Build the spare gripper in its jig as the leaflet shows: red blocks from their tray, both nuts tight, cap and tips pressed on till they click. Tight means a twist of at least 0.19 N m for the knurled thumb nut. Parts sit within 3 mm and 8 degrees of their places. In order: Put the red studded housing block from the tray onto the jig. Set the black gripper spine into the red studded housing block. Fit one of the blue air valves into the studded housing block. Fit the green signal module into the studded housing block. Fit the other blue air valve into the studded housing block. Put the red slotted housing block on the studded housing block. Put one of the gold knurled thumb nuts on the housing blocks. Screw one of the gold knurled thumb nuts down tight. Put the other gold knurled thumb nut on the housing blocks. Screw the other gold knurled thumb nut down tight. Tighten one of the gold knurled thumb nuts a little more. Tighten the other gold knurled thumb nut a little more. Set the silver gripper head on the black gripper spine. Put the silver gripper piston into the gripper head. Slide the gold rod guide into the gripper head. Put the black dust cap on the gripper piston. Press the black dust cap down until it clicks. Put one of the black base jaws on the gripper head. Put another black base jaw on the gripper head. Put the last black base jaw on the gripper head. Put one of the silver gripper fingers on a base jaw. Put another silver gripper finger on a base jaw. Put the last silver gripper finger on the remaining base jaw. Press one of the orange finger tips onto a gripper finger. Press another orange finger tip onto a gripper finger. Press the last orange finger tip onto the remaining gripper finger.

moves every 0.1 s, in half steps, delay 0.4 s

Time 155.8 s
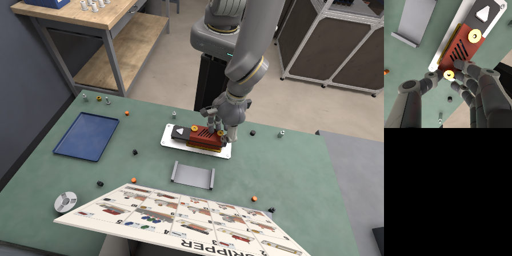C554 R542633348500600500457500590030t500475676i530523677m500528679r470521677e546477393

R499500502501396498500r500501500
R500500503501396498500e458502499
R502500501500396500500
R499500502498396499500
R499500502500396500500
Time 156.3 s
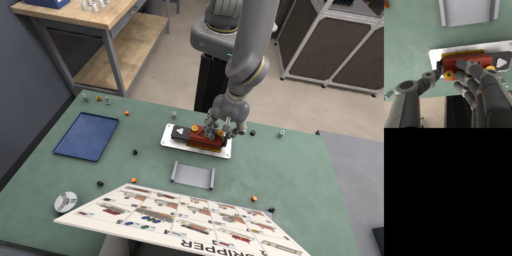C554 R542633348500600500400500505033t500471676i530527678m500527678r470527678e538476393

R497500500500396500500
R500500500501396498500
R499500502501398498500
R497500500500396500500e457508500
R497500500500396500500
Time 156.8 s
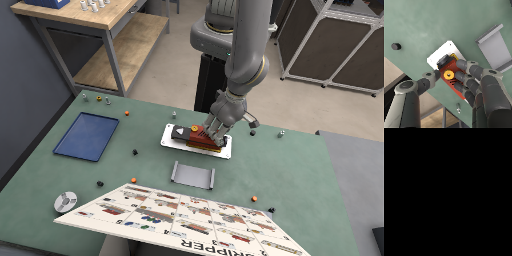C554 R542633349500600500435500424033t500471676i530527678m500527678r470527678e529477393

R497500500500396500500
R498500499500396500500
R500500500500396500500
R498500499500396500500
R498502499500396500500
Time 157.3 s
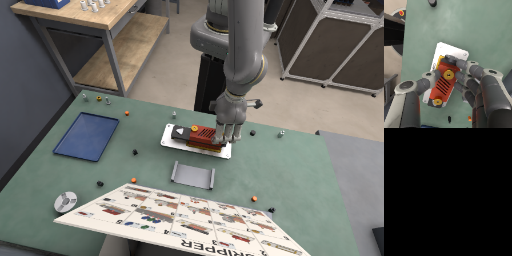C554 R541633349500600500539500408033t500471676i530527678m500527678r470527678e518479394

R498500499500396500500
R500500500500396500500
R501500498500396500500e460520500
R501500498500396500500
R500500497500398500500
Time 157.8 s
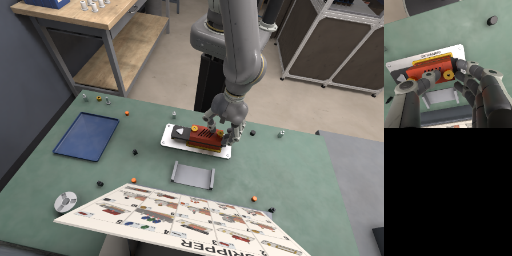C554 R541633349500600500599500483033t500471676i530527678m500527678r470527678e509482394

R501500498500408500500
R501500498500424500500
R500500500500454500500
hold
hold
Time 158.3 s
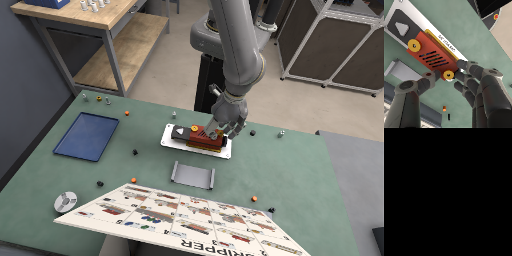C554 R541633348500600500577500564033t500471676i530527678m500527678r470527678e499487394

hold
hold
hold
hold
Rt500506500i500495500m500494500r500495500
